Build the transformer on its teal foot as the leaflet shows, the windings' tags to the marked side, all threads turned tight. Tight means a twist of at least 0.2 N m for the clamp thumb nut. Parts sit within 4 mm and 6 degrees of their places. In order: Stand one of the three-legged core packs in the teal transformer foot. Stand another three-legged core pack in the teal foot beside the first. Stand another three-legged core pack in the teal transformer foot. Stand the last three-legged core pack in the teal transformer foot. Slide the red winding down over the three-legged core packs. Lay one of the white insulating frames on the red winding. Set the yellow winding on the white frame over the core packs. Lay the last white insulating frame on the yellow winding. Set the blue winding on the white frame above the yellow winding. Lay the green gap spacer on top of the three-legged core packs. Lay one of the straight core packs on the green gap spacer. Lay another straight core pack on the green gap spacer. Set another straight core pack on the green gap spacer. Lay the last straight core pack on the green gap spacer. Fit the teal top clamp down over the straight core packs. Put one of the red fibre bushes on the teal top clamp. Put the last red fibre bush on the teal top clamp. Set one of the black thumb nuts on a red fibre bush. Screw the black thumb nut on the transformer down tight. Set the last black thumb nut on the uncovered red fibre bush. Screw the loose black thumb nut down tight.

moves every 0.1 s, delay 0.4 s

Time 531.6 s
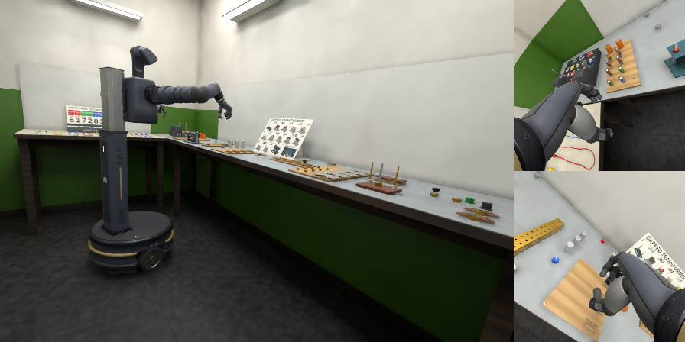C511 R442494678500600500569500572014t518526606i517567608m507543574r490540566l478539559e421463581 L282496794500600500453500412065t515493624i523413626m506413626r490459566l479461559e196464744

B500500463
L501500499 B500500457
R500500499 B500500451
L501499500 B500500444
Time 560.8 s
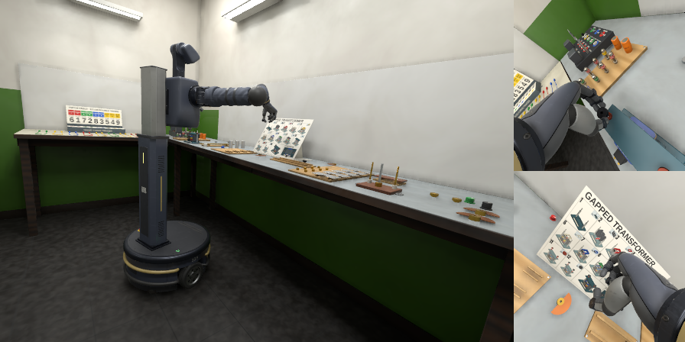C511 R517494646500600500568500573014t518526606i517567608m507543574r490540566l478539559e497463549 L351518786501600504538504408018t515470624i523437626m507438625r490457556l478458551e288464725

L501501501499540500500
L500501500500549500500
L500501500500549500500
L501501500500546499500
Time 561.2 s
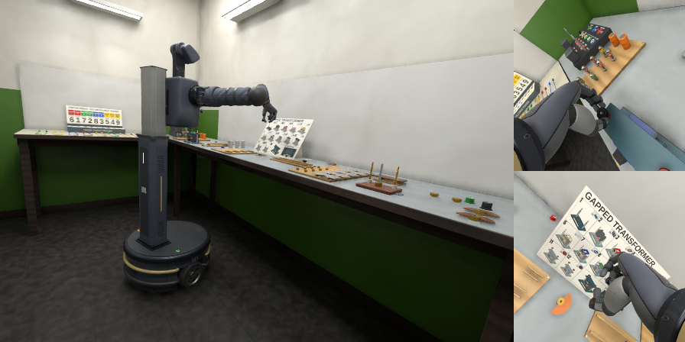C511 R518494646500600500568500573014t518526606i517567608m507543574r490540566l478539559e497463549 L351520787499600501527501404018t515471624i523437625m507438625r490457556l478458551e287465724

L501501500500541499500
L501501500500539499500
L501501500500539500500
L501501499500539500500
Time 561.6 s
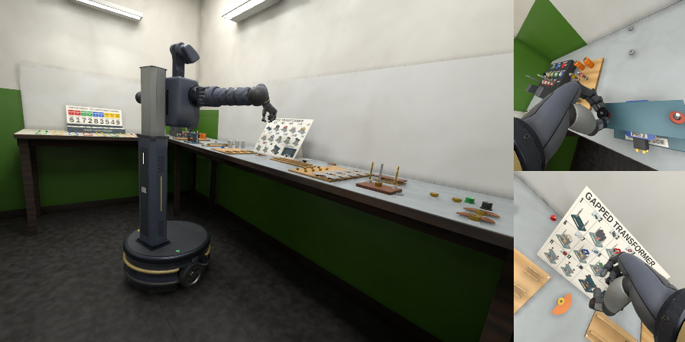C511 R517494646500600500568500573014t518526606i517567608m506543574r490540566l478539559e497463549 L351520787500600501458500409018t516470624i523437625m507438625r490457556l478458551e277465716

Re500500501 L501501499500540500500e512497512
L501501499500543500500
L500500499500546500500t501487495i499508497m500502499
L500501499500549500500
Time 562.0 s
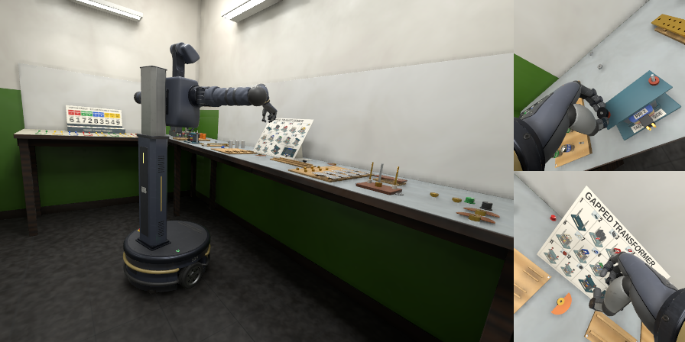C511 R517494646500600500568500573014t518526606i517567608m507543574r490540566l478539559e497463549 L352520787501600500416501446018t516470624i523437625m507438625r490457556l478458551e277466716

L500501499500551500500
L501500499500552500500
L501500499500546500500t500492498i499505499m500502500e549501526
L500500499500528500500t500498500i500501500m500501500
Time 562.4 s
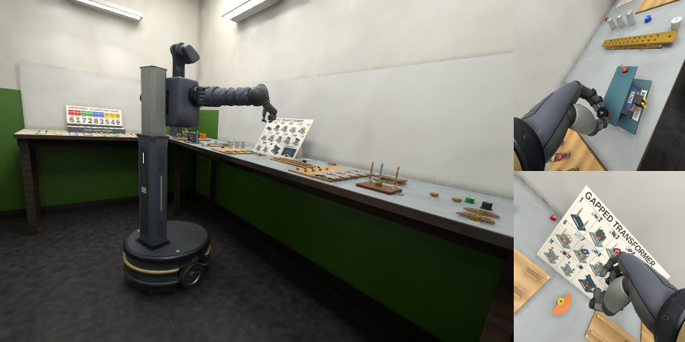C511 R517494646500600500568500573014t518526606i517567608m507543574r490540566l478539559e497463549 L352520787501600500400501509018t516470624i523437625m507438625r490457556l478458551e288466725

L500500499500503501500t500501500i500499500m500498500
L499500500500474502500t500501500i500497500m500497500
L498500500500453501500t500501500i500497500m500496500
L498500500500444500500e445495469
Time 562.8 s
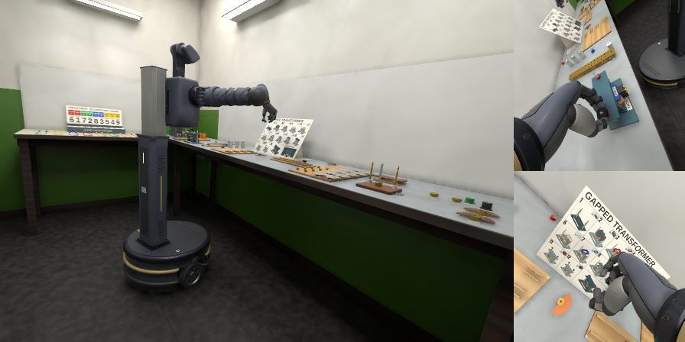C511 R518494646500600500568500573014t518526606i517567608m507543574r490540566l478539559e497463549 L352520786502600499424502565020t516472624i523437625m507438625r490457556l478458551e305467734

L499499499501444499500m500499500
L501498499501450499500i500499500m500499500r500501501l500500501
L501499500501455500500m500499500
L500500501501458500500r500501502
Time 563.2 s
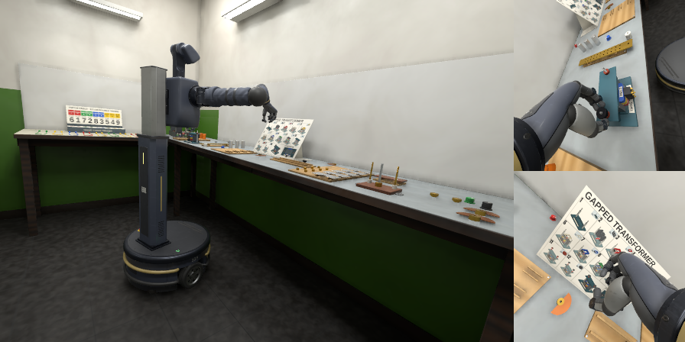C511 R517494646500600500568500573014t518526606i517567608m507543574r490540566l478539559e498463549 L351521787500600499401500515024t516474624i523434625m507434625r490457556l478458551e290466726

L500500500501460499500i500499500m500499500r500501504l500500503
L500499500500461499500l501502505
L500499500500461500500r500503504l500501503
L500499500500460500500t499501500m500499500r500502504l501502504
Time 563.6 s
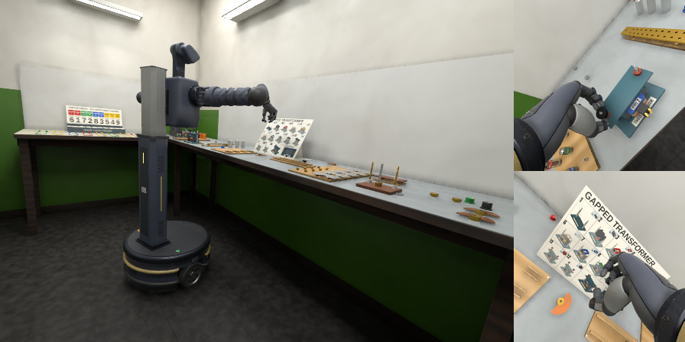C511 R517494646500600500568500573014t518526606i517567608m507543574r490540566l478539559e498463549 L351521787500600500418500442026t516474624i523433625m507433625r490458557l478458552e278465717

L501499500501459500500
Re499500500 L500500501501454500500r500500502l501501503e517496516
L500500501500448500500r500500502
L500499501500445500500l500500502
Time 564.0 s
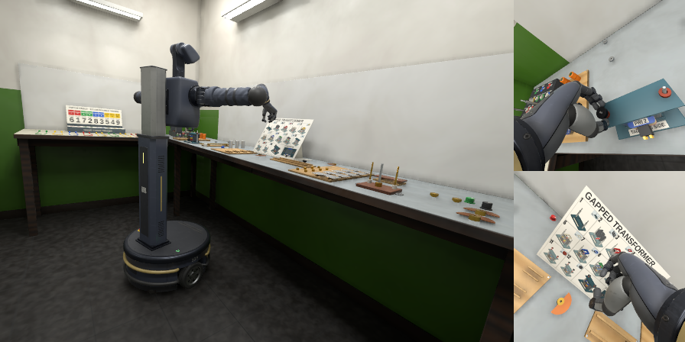C511 R517494646500600500568500573014t518526606i517567608m507543574r490540566l478539559e498463549 L351520786500600500456500410027t516474624i523432625m507433625r490460562l478460556e277465716

L500500501500444501500t500498500i500501500m500501500r500499502l500500501
L500501501500443501500t500496500i500504500m500504500e546496528
L500501500499445501500t500496500
L500499499499463501500t500499500i500504500m500504500
